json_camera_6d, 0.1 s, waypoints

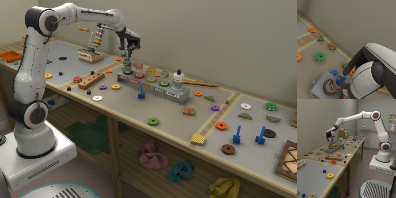R -125 -262 1528, 2 84 53, 49 -48 73, 11, tips 21 42 176, 24 88 178, 7 62 105, -14 57 94, -30 55 84. Base. Camera 1518, 1 -86 -50
{"arm": {"position": [-0.125, -0.262, 1.528], "rotation": [-0.871, -0.245, 0.425, 0.490, -0.475, 0.731], "gripper": 0.011, "thumb": [0.021, 0.042, 0.176], "index": [0.024, 0.088, 0.178], "middle": [0.007, 0.062, 0.105], "ring": [-0.014, 0.057, 0.094], "little": [-0.030, 0.055, 0.084]}, "base": [0.000, 0.000, 0.000]}

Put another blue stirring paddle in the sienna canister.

{"arm": {"position": [-0.125, -0.277, 1.519], "rotation": [-0.871, -0.245, 0.425, 0.490, -0.476, 0.730], "gripper": 0.008, "thumb": [0.021, 0.045, 0.176], "index": [0.023, 0.088, 0.178], "middle": [0.006, 0.062, 0.105], "ring": [-0.014, 0.057, 0.093], "little": [-0.030, 0.055, 0.084]}, "base": [0.000, 0.000, 0.000]}
